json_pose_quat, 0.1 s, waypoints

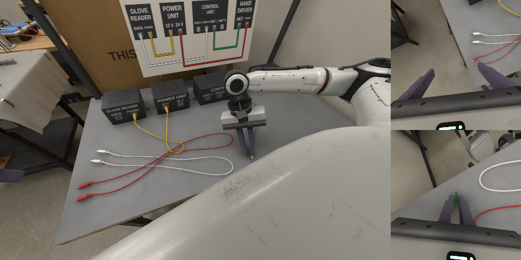R 250 -326 25, -47 -14 -87, 60 67 -43, 17. L 435 326 172, 24 -11 -97, -42 -91 0, 128. Base. Head -29 52. Camera 136 -35 455, 54 -29 -79, -48 -88 0
{"right": {"position": [0.250, -0.326, 0.025], "rotation": [0.195, -0.372, -0.893, 0.159], "gripper": 0.017}, "left": {"position": [0.435, 0.326, 0.172], "rotation": [0.030, 0.968, -0.215, 0.128], "gripper": 0.128}, "base": [0.000, 0.000, 0.000], "head": [-0.499, 0.908]}

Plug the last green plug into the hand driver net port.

{"right": {"position": [0.249, -0.327, 0.021], "rotation": [0.193, -0.372, -0.894, 0.155]}, "left": {"position": [0.435, 0.325, 0.172], "rotation": [0.029, 0.968, -0.214, 0.129]}, "base": [0.000, 0.000, 0.001], "head": [-0.492, 0.899]}
